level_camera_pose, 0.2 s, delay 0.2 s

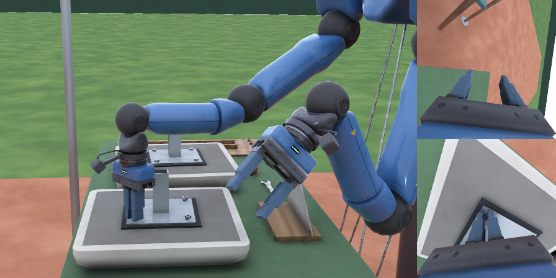R -165 495 1229, 0 100 0, -73 0 68, 12. L 72 326 884, -63 64 -45, -71 -71 -2, 60. Base. Camera 587, 0 25 97, 100 -1 0
R459624557500600500427500568012 L518581471437564455429429498060 B500500500

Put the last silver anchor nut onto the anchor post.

R459625557500600500427500568023 L518582471
